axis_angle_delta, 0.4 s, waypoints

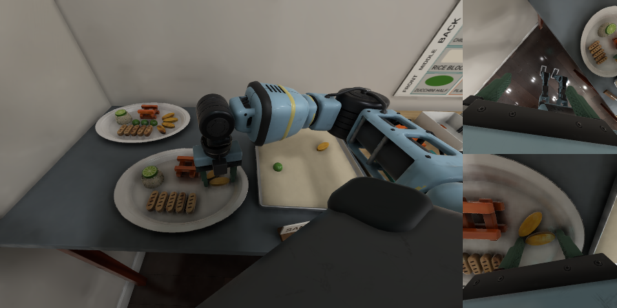R 457 -171 20, 1 0 -100, -34 -94 -1, 65. L 374 256 310, -1 0 -100, 0 -100 0, 110. Base. Head -32 45. Camera 186 -43 424, 60 -37 -71, -53 -85 0

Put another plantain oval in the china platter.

right position: 0.2 -0.8 2.9; rotation: -0.13 0.07 -0.99 0.7; gripper: 3.1
left position: 0.0 0.0 0.0; rotation: 0.33 -0.94 -0.02 0.4
base: 0.0 0.0 0.0
head: 0.1 0.1
